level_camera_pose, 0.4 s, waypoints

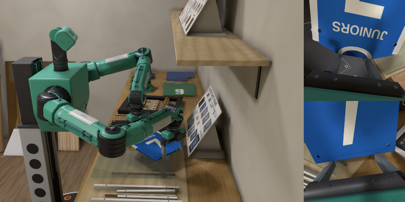R 97 745 1234, 1 100 -2, 74 0 67, 110. L -85 744 1433, 0 100 2, -74 1 -67, 64. Base. Camera 831, 0 36 93, 100 1 0
R524686558501600498574500567110 L479686608500600502426501433064 B500500500

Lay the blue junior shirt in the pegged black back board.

R515686562500600500591500542110 L487686620501600500410501457064
